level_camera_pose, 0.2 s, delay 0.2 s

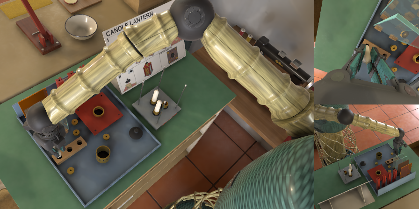R -200 941 359, 0 100 1, 57 -1 82, 16. Base. Camera 1056, 14 85 51, 99 -17 0
R450735340500600501557499582016 B500500500

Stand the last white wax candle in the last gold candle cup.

R455728343500600500554500584010
